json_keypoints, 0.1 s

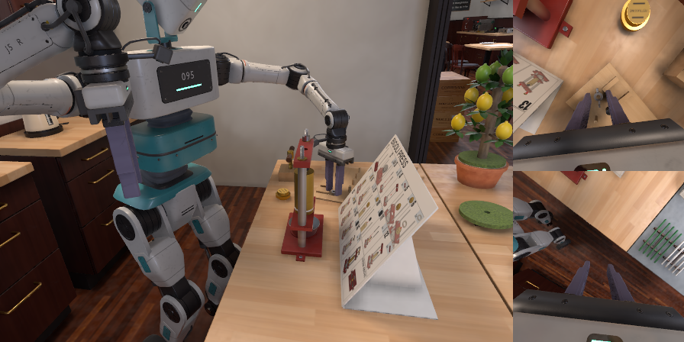R 400 -395 349, 1 0 -100, 77 -64 0, 42. L 474 318 28, 0 0 -100, -89 45 0, 37. Base. Camera 850 -665 571, -54 74 -41, 82 56 -6
{"right": {"points": [399.3, -395.1, 469.2, 376.2, -375.2, 349.1, 423.7, -414.9, 349.3]}, "left": {"points": [474.0, 317.7, 148.0, 448.9, 330.7, 28.0, 499.4, 305.2, 28.0]}, "base": [0.0, 0.0, 0.000]}

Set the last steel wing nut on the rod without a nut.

{"right": {"points": [399.3, -395.2, 468.9, 376.1, -375.2, 348.8, 423.7, -414.9, 349.0]}, "left": {"points": [474.0, 317.7, 148.2, 465.4, 322.4, 28.2, 483.2, 313.4, 28.2]}, "base": [-0.1, 0.0, 0.000]}
